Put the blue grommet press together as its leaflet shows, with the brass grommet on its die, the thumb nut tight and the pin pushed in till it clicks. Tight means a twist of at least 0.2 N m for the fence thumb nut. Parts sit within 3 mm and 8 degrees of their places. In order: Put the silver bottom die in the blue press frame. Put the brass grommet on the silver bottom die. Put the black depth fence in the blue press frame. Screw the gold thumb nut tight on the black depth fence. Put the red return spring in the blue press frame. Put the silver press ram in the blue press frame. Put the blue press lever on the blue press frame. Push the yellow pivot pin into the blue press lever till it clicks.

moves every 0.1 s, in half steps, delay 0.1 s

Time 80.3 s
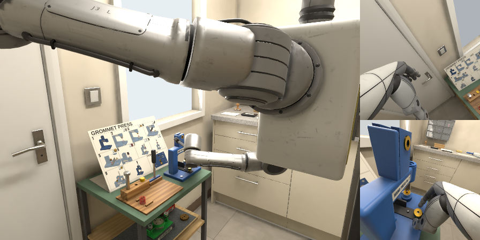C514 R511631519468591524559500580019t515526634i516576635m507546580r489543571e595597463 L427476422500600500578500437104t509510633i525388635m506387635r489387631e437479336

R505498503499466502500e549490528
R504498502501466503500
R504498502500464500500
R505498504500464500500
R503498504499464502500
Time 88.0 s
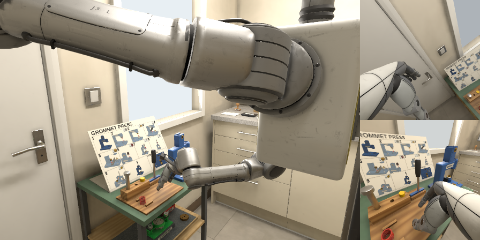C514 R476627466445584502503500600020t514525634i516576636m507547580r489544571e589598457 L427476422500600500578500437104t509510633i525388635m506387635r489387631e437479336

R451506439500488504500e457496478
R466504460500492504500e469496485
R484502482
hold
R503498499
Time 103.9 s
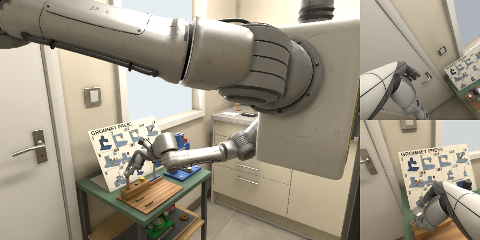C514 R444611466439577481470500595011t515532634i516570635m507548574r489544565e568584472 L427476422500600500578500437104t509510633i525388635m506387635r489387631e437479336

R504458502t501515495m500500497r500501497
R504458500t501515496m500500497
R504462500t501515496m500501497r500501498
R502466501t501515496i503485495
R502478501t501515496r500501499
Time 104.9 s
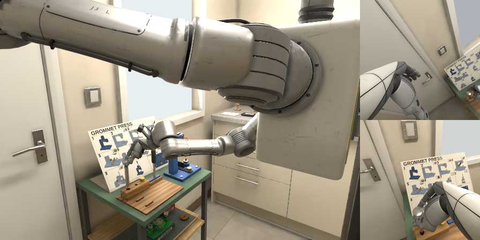C514 R444599466439577481470500595012t515531634i517569635m507549568r489546560e566582474 L427476422500600500578500437104t509510633i525388635m506387635r489387631e437479336

R535476525500498500500t501516495e523492531
R555466543t501516495e543492545
R573460556498496499500t501516496e561492553
R584460562t501516496e574490555
R586462561500496500500t501516496e579488553
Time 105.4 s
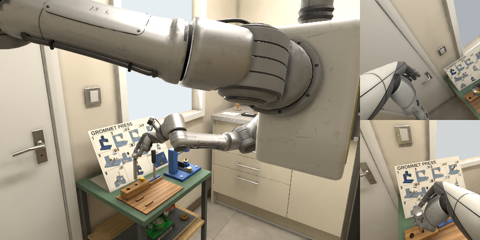C514 R455593474439577480468500595012t515532634i517570635m507549568r489546560e575581483 L427476422500600500578500437104t509510633i525388635m506387635r489387631e437479336

R589464560t501516495e583484550
R590466558500498500500t501516495e586480547
R591466556498498499500t501516495e590474544
R591466556498496499500t501515495e592468544
R592466559t501515495e596462541
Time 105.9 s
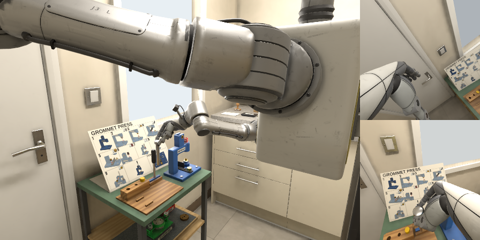C514 R478584489440577478466500594011t515532634i517570635m507549568r489546560e598576495 L427476422500600500578500437104t509510633i525388635m506387635r489387631e437479336

R592466559500498500500t501515495e596456536
R588464561500498500500t501516496e597448533
R583464563t501516496e595442529
R579462568500498500500t501516496e591434527
R572462572500496500500t501516495e586428525
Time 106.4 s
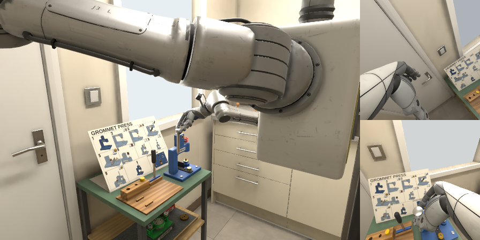C514 R501576506440576476464501593012t515532634i517570635m507549568r489546560e625564504 L428476422500600500578500437104t509510633i525388635m506387635r489387631e437479336

R561462582t501516495e573422523
R544462589500498500500t501516495
R516468594500498500500t501516495
R488476592501496498500t501516495
R471488570t501516495
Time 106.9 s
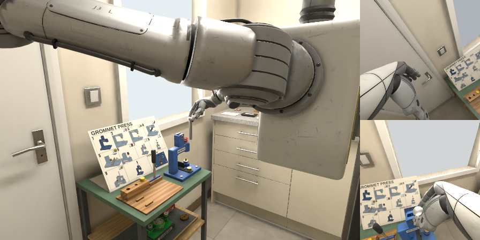C514 R514567528441576474461501592011t515532634i517570635m507549568r489546560e642545510 L428475422500600500578500437104t509510633i525388635m506387635r489387631e437479336

R471502542t501516495
R483508516t501516496
R495508502t501516496
R500506496t501516495
R502504496t501516495
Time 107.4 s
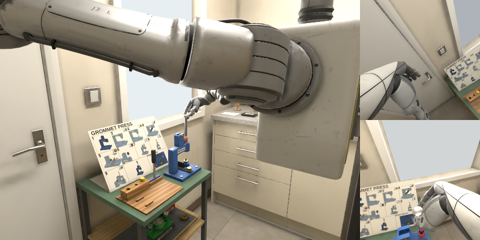C514 R509567539442577473460501592012t515532634i517570635m507549568r489546560e636544513 L427476423500600499578500437104t509510633i525388635m506387635r489387631e437479336

R502502496t501516495
Rt501516495
Rt502516495
Rt502516495
Rt502516495
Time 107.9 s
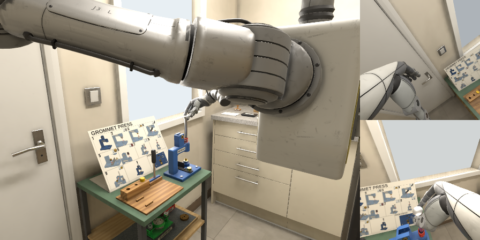C514 R509569539442577474460501592011t515532634i517570635m507549568r489546560e636545513 L427476423500600499578500437104t509510633i525388635m506387635r489387631e437479336

Rt502516495
R500496496t502516495
R499494493t502516495
Rt502516495
Rt502516495
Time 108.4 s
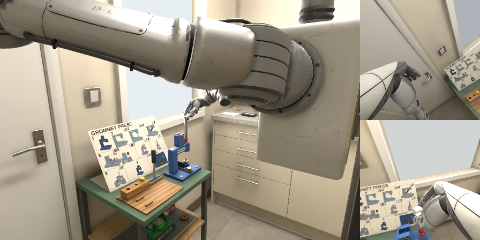C514 R508568538442577474460501592011t516532634i517570635m507549568r489546560e636545513 L428476422500600499578500437104t509510633i525388635m506387635r489387631e437479336

Rt502516495
hold
R501498498
R501502498497500501500
R501506498
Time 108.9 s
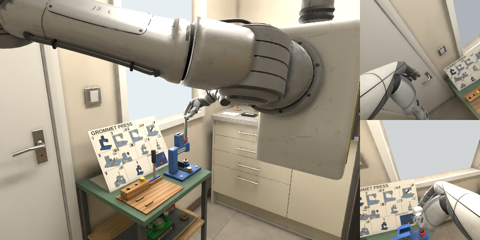C514 R508568538442577474460501592011t516532634i517570635m507549568r489546560e636545513 L428476422500600499578500437104t509510633i525388635m506387635r489387631e437479336

R501510498
R501514498
R501520498
R503524499
R504524497
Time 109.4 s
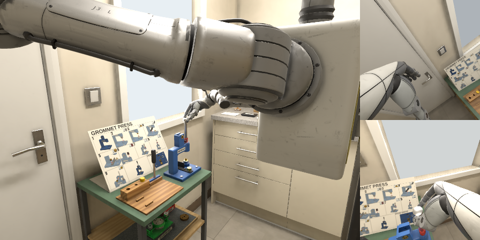C514 R508572538442576473460502592011t516532634i517570635m507549568r489546560e635547512 L428476422500600499578500437104t509510633i525388635m506387635r489387631e437479336

R502528496
R501534498
R501542498e494520490
R500550496
R502554496
